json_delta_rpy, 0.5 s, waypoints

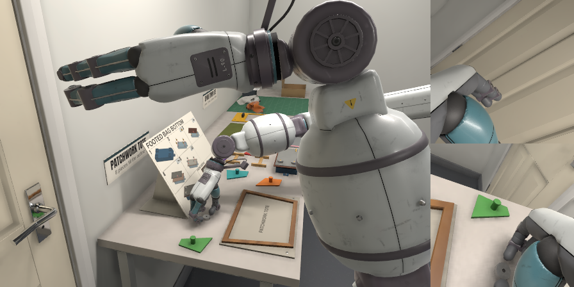R 899 -131 5, 0 -1 -100, 46 89 -1, 19, tips 24 31 133, 25 85 135, 9 54 92. L 839 366 588, 89 -45 -9, -43 -88 19, 119, tips 21 14 152, 30 -130 154, 6 -130 154. Base. Camera 608 736 636, 26 -89 -36, -96 -28 -1

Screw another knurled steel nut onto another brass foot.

{"right": {"position": {"x": -0.7, "y": -0.5, "z": -5.8}, "rotation": {"roll": -0.1, "pitch": -0.1, "yaw": 0.0}, "grip": 0.11, "thumb": {"thumb_x": 0.0, "thumb_y": 4.0, "thumb_z": 0.0}, "index": {"index_x": 0.0, "index_y": -5.1, "index_z": -0.1}, "middle": {"middle_x": 0.0, "middle_y": -0.6, "middle_z": -0.6}}, "left": {"position": {"x": -0.1, "y": 0.0, "z": 0.0}, "thumb": {"thumb_x": -0.1, "thumb_y": 0.0, "thumb_z": 0.0}, "index": {"index_x": 0.0, "index_y": 0.1, "index_z": 0.0}, "middle": {"middle_x": 0.0, "middle_y": 0.1, "middle_z": 0.0}}, "base": {"forward": -0.1, "left": 0.0, "turn_left": 0.0}}
